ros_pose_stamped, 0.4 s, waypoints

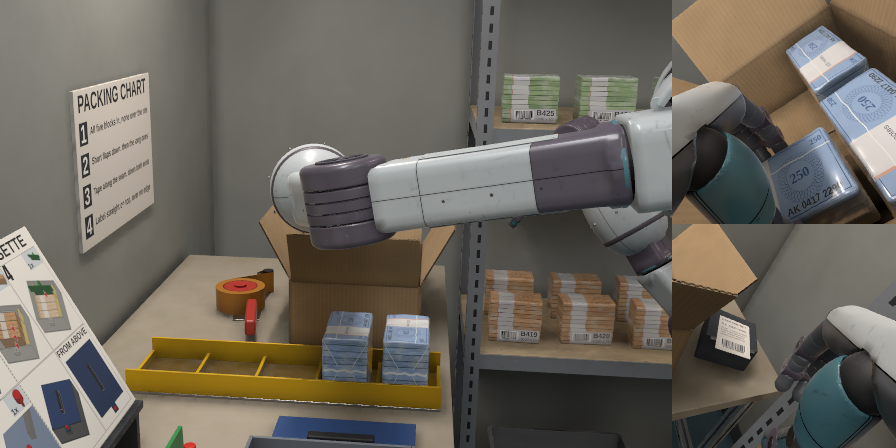R 440 -552 206, 20 -12 -97, 85 -47 24, 40, tips 21 28 153, 30 88 155, 6 88 154. L 717 -210 122, -1 1 -100, -25 97 1, 72, tips 21 -11 154, 30 -103 155, 6 -104 154. Base. Camera 107 1297 660, 36 -90 -25, -93 -37 1
right_pose: {position: {x: 0.4400, y: -0.5524, z: 0.2063}, orientation: {x: 0.856, y: 0.504, z: 0.056, w: 0.106}}
right_gripper: {position: 0.0401}
right_thumb: {thumb_x: 0.0214, thumb_y: 0.0279, thumb_z: 0.1532}
right_index: {index_x: 0.0297, index_y: 0.0884, index_z: 0.1549}
right_middle: {middle_x: 0.0059, middle_y: 0.0885, middle_z: 0.1545}
left_pose: {position: {x: 0.7170, y: -0.2103, z: 0.1224}, orientation: {x: 0.126, y: -0.992, z: -0.005, w: 0.005}}
left_gripper: {position: 0.0722}
left_thumb: {thumb_x: 0.0214, thumb_y: -0.0107, thumb_z: 0.1535}
left_index: {index_x: 0.0298, index_y: -0.1031, index_z: 0.1548}
left_middle: {middle_x: 0.0056, middle_y: -0.1036, middle_z: 0.1545}
base: {forward: 0.0000, left: 0.0000, turn_left: 0.000}

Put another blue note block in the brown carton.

right_pose: {position: {x: 0.4385, y: -0.5520, z: 0.2066}, orientation: {x: 0.855, y: 0.504, z: 0.056, w: 0.106}}
right_gripper: {position: 0.0400}
right_thumb: {thumb_x: 0.0214, thumb_y: 0.0280, thumb_z: 0.1532}
right_index: {index_x: 0.0297, index_y: 0.0877, index_z: 0.1550}
left_pose: {position: {x: 0.7163, y: -0.2101, z: 0.1185}, orientation: {x: 0.126, y: -0.992, z: -0.004, w: 0.003}}
left_gripper: {position: 0.0745}
left_thumb: {thumb_x: 0.0211, thumb_y: -0.0092, thumb_z: 0.1534}
left_index: {index_x: 0.0297, index_y: -0.1041, index_z: 0.1548}
left_middle: {middle_x: 0.0058, middle_y: -0.1046, middle_z: 0.1545}
